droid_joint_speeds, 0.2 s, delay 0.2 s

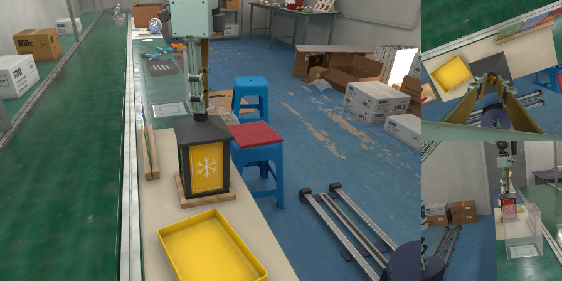R joints 16 48 75 0 57 -168, 930 -250 276, 0 0 -100, -46 -89 0, 28. Torso joints 160. Base. Camera 1064 428 551, -20 -85 -49, -97 24 -2

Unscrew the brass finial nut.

[0.00, 0.00, 0.00, 0.00, 0.00, -0.01, 0.78, 0.000, 0.000, 0.000, 0.00]
